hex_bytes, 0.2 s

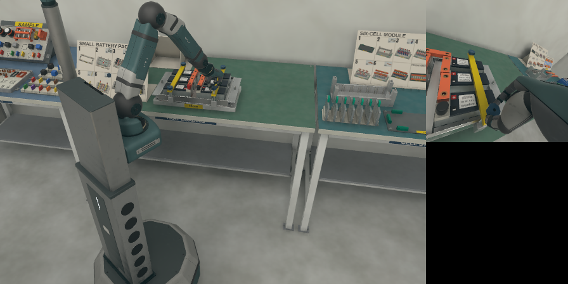R -8 953 1624, -12 98 17, 84 1 55, 12, tips 15 29 124, 15 67 125, 6 44 63. Base. Camera 1947, -1 63 78, 100 1 0

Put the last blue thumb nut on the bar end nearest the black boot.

7F0803841800800800FFF800800800800800800800800800800800800
